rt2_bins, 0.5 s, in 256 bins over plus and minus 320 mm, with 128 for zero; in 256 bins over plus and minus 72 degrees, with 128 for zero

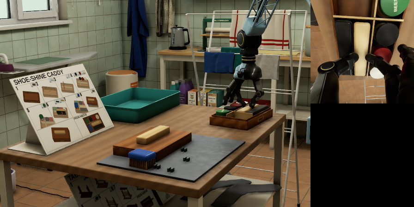R 594 -354 937, 1 0 -100, 100 -5 1, 15, tips 0 -21 176, 30 95 176, 0 18 178, -30 95 176. Base. Camera -200 1604 1408, 53 -82 -22, -84 -54 -2

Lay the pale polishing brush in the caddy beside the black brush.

0 128 128 129 128 128 128 212 128 121 130 128 139 121 128 138 131 128 139 120 128 128 128
